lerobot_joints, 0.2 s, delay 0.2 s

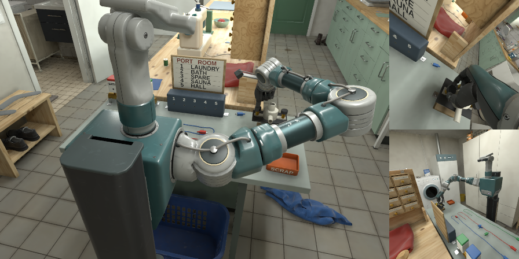R joints 118 62 -118 103 75 -57 48, 593 -268 1007, 0 0 -100, 100 -2 0, 9, tips 17 30 124, 15 65 125, 6 43 69, -10 40 61, -21 40 56. Torso joints 659. Base. Camera -380 -223 1558, 80 18 -58, 22 -97 0
{"j1.pos": 117.6, "j2.pos": 61.5, "j3.pos": -118.1, "j4.pos": 103.0, "j5.pos": 74.6, "j6.pos": -56.7, "j7.pos": 48.4, "grip.pos": 9, "thumb_x.pos": 17.3, "thumb_y.pos": 30.2, "thumb_z.pos": 123.7, "index_x.pos": 15.0, "index_y.pos": 64.6, "index_z.pos": 124.7, "middle_x.pos": 6.4, "middle_y.pos": 43.4, "middle_z.pos": 69.0, "ring_x.pos": -9.6, "ring_y.pos": 40.3, "ring_z.pos": 61.4, "little_x.pos": -20.8, "little_y.pos": 40.0, "little_z.pos": 55.7, "t1.pos": 659.2, "forward.pos": 0.0, "left.pos": 0.0, "turn_left.pos": 0.0}

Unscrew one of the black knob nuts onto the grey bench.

{"j1.pos": 110.4, "j2.pos": 63.5, "j3.pos": -110.1, "j4.pos": 91.0, "j5.pos": 107.6, "j6.pos": -51.6, "j7.pos": -14.8, "grip.pos": 0, "thumb_x.pos": 16.7, "thumb_y.pos": 51.6, "thumb_z.pos": 116.3, "index_x.pos": 18.9, "index_y.pos": 43.2, "index_z.pos": 117.2, "middle_x.pos": 6.4, "middle_y.pos": 43.4, "middle_z.pos": 64.2, "ring_x.pos": -9.5, "ring_y.pos": 40.7, "ring_z.pos": 58.0, "little_x.pos": -21.1, "little_y.pos": 40.8, "little_z.pos": 52.3, "t1.pos": 658.9, "forward.pos": 0.1, "left.pos": -0.1, "turn_left.pos": 0.0}
